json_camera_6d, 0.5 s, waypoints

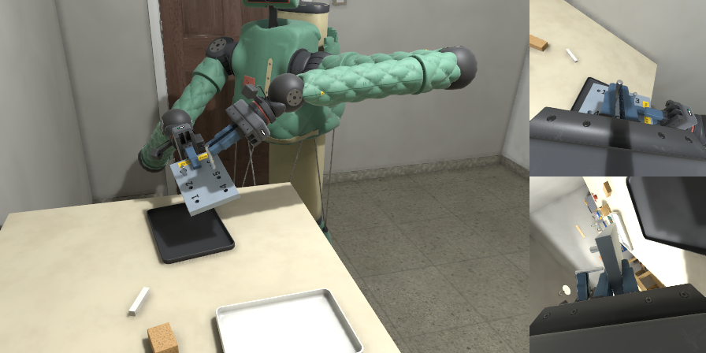R -167 -20 1127, 39 61 -69, 11 72 69, 15. L -115 -65 1019, -80 60 -5, -47 -57 68, 8. Camera 622, 0 -90 -44
{"right": {"position": [-0.167, -0.020, 1.127], "rotation": [-0.916, 0.342, -0.211, 0.109, 0.718, 0.688], "gripper": 0.015}, "left": {"position": [-0.115, -0.065, 1.019], "rotation": [-0.374, -0.567, -0.734, -0.469, -0.568, 0.677], "gripper": 0.008}}

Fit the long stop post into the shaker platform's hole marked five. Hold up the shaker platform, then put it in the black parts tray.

{"right": {"position": [-0.168, -0.022, 1.125], "rotation": [-0.916, 0.341, -0.213, 0.110, 0.723, 0.682], "gripper": 0.000}, "left": {"position": [-0.109, -0.045, 1.040], "rotation": [-0.338, -0.585, -0.737, -0.464, -0.578, 0.671], "gripper": 0.000}}
